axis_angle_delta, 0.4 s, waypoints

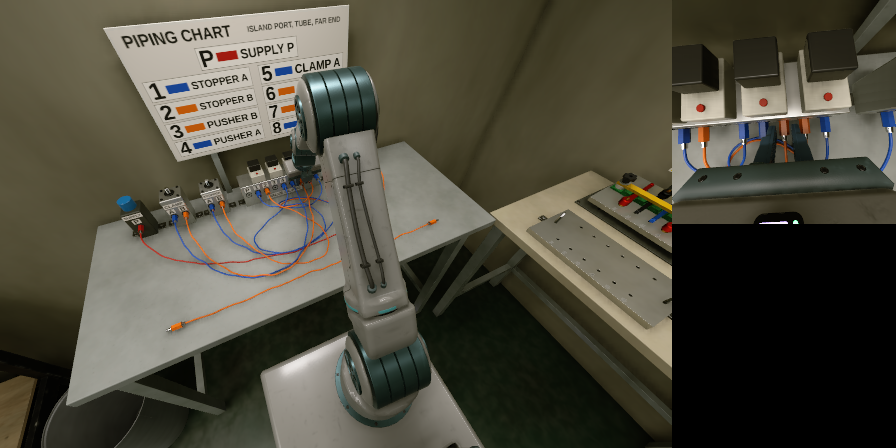R 676 -56 63, 42 0 -91, 1 -100 0, 20. Base. Head -24 49. Camera -5 118 638, 60 -27 -76, -41 -91 0

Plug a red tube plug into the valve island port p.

position: -5.3 -2.0 3.0; rotation: -0.01 -0.01 -1.00 6.9; gripper: 2.4
base: 0.0 0.0 0.0
head: -0.2 -0.3
